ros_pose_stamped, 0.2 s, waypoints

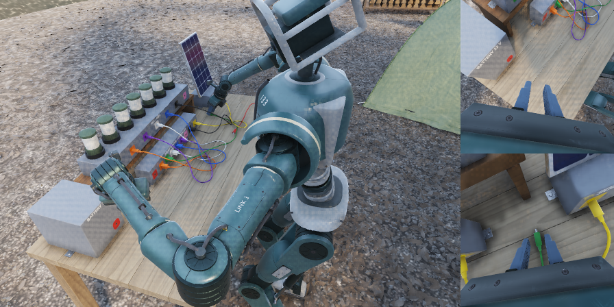R 543 -535 27, 49 -9 -87, -18 -98 0, 30. L 417 310 222, 21 -42 -88, -91 -42 -1, 25. Base. Camera -33 760 813, 28 -75 -61, -95 -31 -5
right_pose: {position: {x: 0.5432, y: -0.5345, z: 0.0273}, orientation: {x: 0.962, y: -0.088, z: 0.258, w: 0.022}}
right_gripper: {position: 0.0298}
left_pose: {position: {x: 0.4167, y: 0.3095, z: 0.2225}, orientation: {x: 0.818, y: -0.521, z: 0.207, w: 0.126}}
left_gripper: {position: 0.0251}
base: {forward: 0.0000, left: 0.0000, turn_left: 0.000}

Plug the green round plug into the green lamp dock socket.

right_pose: {position: {x: 0.5432, y: -0.5345, z: 0.0143}, orientation: {x: 0.962, y: -0.088, z: 0.258, w: 0.022}}
left_pose: {position: {x: 0.4170, y: 0.3098, z: 0.2225}, orientation: {x: 0.818, y: -0.521, z: 0.207, w: 0.126}}
base: {forward: -0.0001, left: 0.0000, turn_left: 0.000}
